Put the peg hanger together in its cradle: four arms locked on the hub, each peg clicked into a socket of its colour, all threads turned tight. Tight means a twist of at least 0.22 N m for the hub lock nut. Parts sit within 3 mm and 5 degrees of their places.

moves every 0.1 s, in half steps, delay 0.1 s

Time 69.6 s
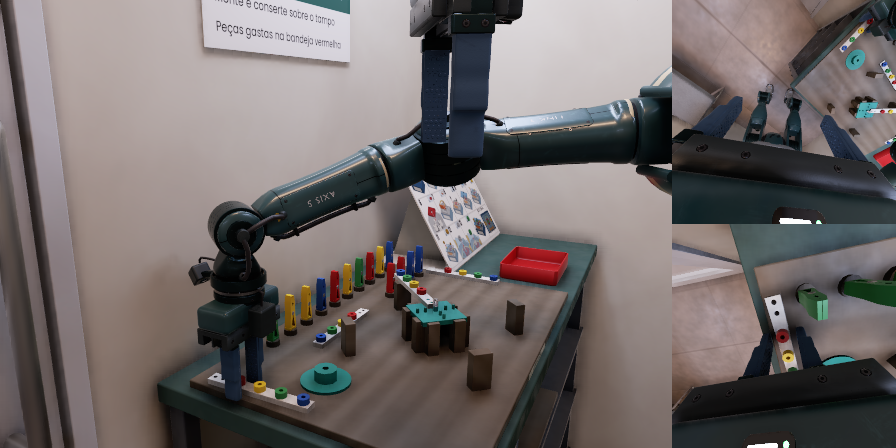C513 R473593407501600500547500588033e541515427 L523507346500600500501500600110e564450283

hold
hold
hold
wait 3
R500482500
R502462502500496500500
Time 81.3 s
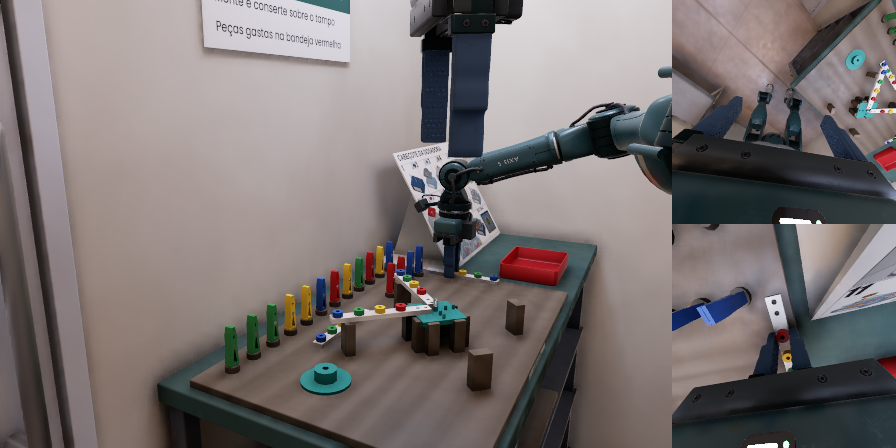C513 R567593518500600498554501584017e629514487 L523507346500600500501500600110e564449283

R500428500
R499404494500498498500e517508496
R496410461500488498500
R493432425500478500500
R490466398500470500500
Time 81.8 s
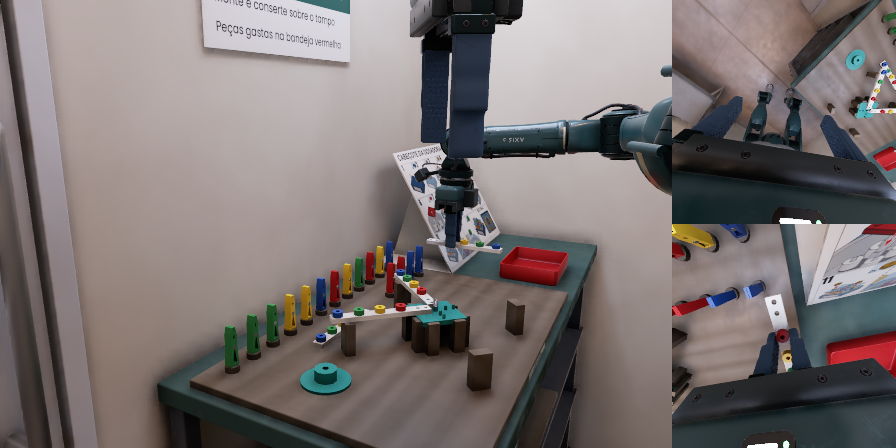C513 R566574515500600499550501587017e633515486 L523507346500600500501500600110e564450283

R487494384500464500500e513508495
R486506378498464500500
R486508376498464500500
R488510376498462500500
R486510376498462500500e473496507
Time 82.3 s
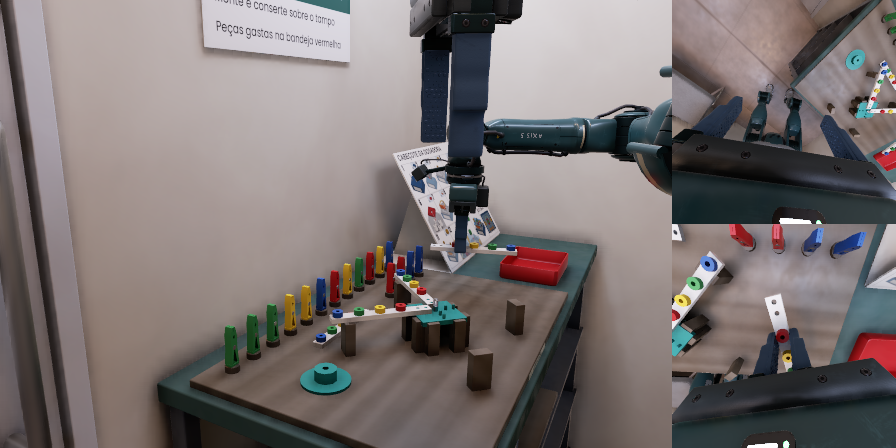C513 R563570485500600500521500598017e637516485 L523507346500600500501500600110e564450283

R486508376498462500500
R486508378498464500500
R490510380498464500500
R490512392498468500500
R493518435498480500500
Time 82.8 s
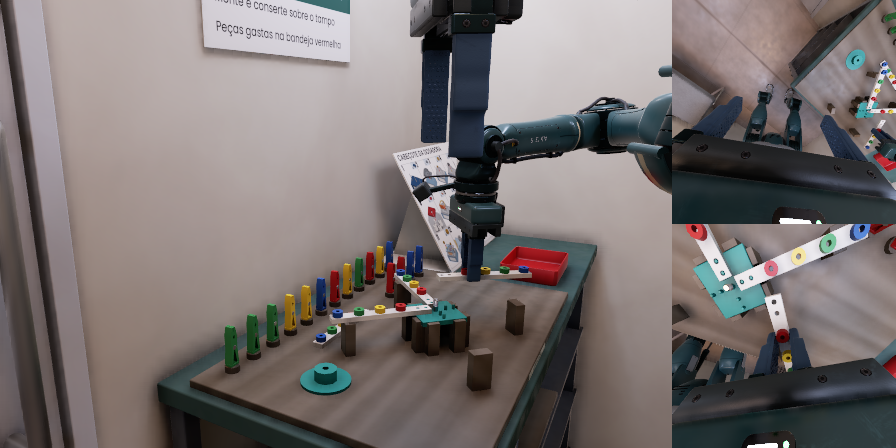C513 R559572452500600500486500599017e624512488 L523507346500600500501500600110e564449283

R497524475
R500518496
hold
hold
hold
